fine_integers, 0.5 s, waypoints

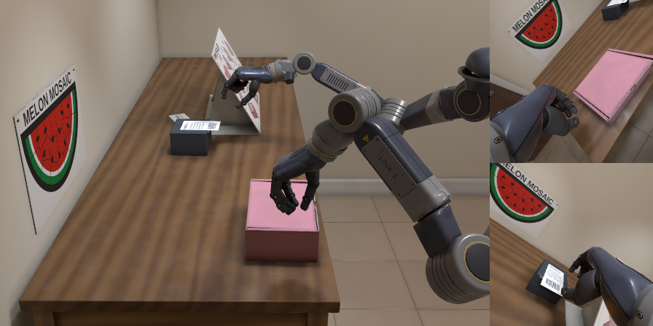R 694 -492 940, 56 -3 -83, 83 -5 56, 20, tips 15 23 125, 15 71 125, 6 43 75, -10 40 66, -21 39 59. L 549 141 944, -9 -4 -100, -91 41 7, 5, tips 15 -37 124, 21 -57 125, 4 -57 125, -13 -57 122, -27 -60 109. Base. Camera 643 1076 1464, 1 -91 -42, -100 -1 -1
69426,-49185,94011,19333,18247,5610,1963,1483,2250,12482,1537,7097,12512,606,4329,7451,-1000,4039,6623,-2132,3893,5943,54912,14129,94390,16587,-25534,-283,534,1518,-3653,12432,2091,-5693,12505,401,-5682,12509,-1274,-5730,12154,-2746,-5993,10918,0,0,0

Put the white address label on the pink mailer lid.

71676,-49445,87425,17959,17110,7070,1688,1484,2553,12382,1537,6802,12513,599,4375,7430,-1006,4044,6656,-2057,3897,5942,54925,14098,94386,16585,-25532,-271,501,1529,-3623,12439,2089,-5686,12496,400,-5652,12466,-1275,-5723,12156,-2747,-6018,10920,-30,-6,4
